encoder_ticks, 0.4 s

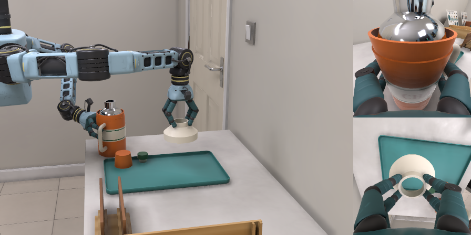R joints 97 44 -100 64 97 -87 -157, 586 -334 199, 1 0 -100, -100 7 -1, 39, tips 19 -27 130, 19 28 131, -19 28 131, -19 -27 131. L joints 75 33 -132 118 -53 -53 -146, 402 -37 97, 63 -75 -21, -77 -64 0, 105, tips 18 61 131, 19 -61 131, -19 -60 132, -19 60 131. Torso joints 703. Base. Camera 72 -1599 663, 35 88 -31, 93 -37 0
3151,2550,906,2775,3147,1062,262,39,19,-27,130,19,28,131,-19,28,131,-19,-27,131,2899,2426,544,3395,1448,1443,382,105,18,61,131,19,-61,131,-19,-60,132,-19,60,131,703,0,0,2048

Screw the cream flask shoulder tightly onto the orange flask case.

3257,2564,920,2966,3192,977,238,24,18,-6,123,19,-6,116,-19,-7,116,-19,6,116,2900,2426,545,3397,1448,1443,382,90,18,31,134,20,-12,131,-18,-10,131,-18,12,131,701,0,0,2048
